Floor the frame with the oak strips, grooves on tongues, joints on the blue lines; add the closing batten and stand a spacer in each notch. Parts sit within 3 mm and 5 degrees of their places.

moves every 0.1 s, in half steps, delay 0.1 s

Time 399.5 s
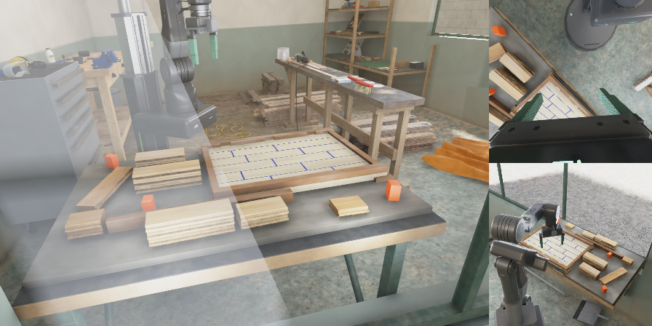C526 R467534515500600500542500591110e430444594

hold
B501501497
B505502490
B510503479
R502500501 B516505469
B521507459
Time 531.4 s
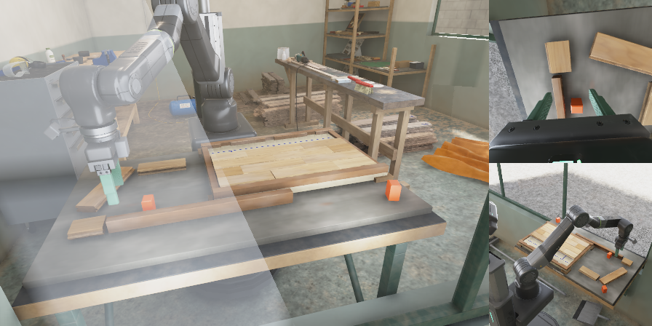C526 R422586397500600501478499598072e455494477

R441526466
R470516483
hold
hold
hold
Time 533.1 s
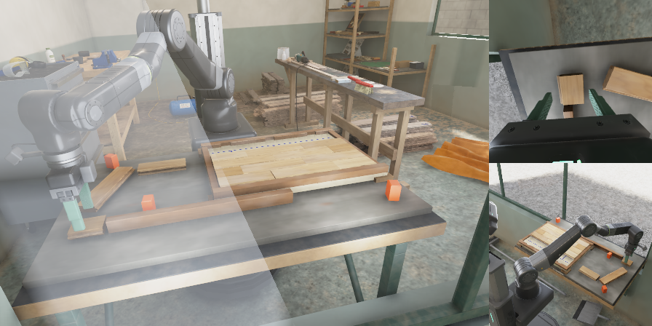C526 R409596389500600500478500598072e447507469

R502534504
R502518501
R502508501500500500460
R501502503500500500460
R501498503500500500460
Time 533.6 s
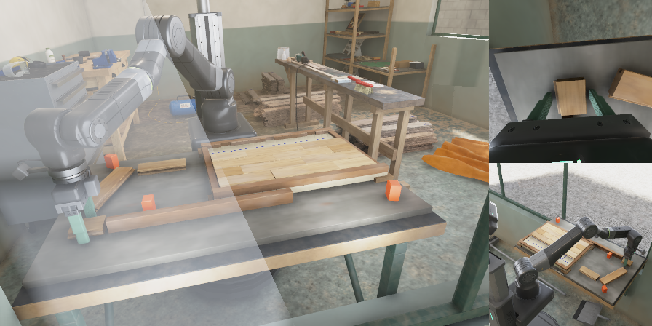C526 R409603389500600500478500598072e447510468

hold
R502498501500500500460
R503500502500500500490
R503484502500500500490
R502458504500500500490
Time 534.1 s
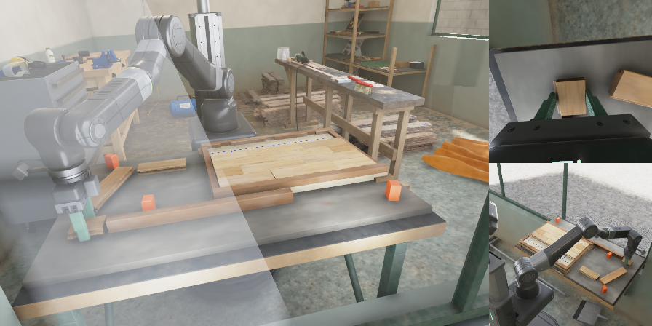C526 R409602389500600500478500598055e446510468

R511434517499508502500
R529422540500524500500
R551436565500544500500
R562464581500562500500
R566488586500574500500
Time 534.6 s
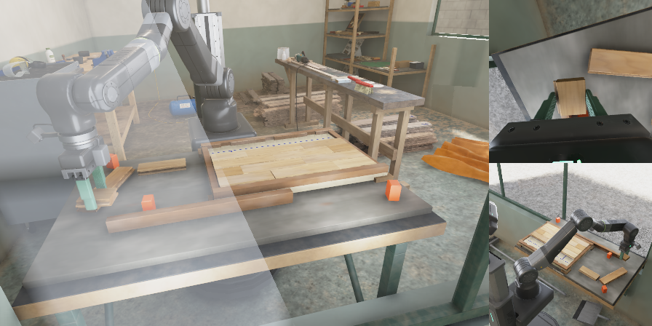C526 R417588399500600499501501600055e451496476

R563496582501578498500
R558498576501578498500
R554498571501578498500
R550498569503578499500
R550496566503580499500
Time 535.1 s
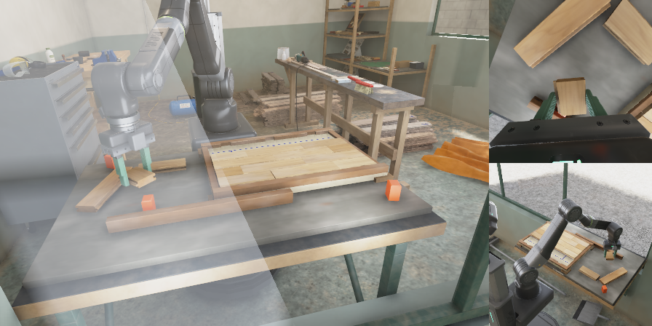C526 R432587419500600499566500575055e459479491

R549498563500580500500
R548498565500580500500
R548498565500578500500
R548498562500578500500
R548498562501580498500
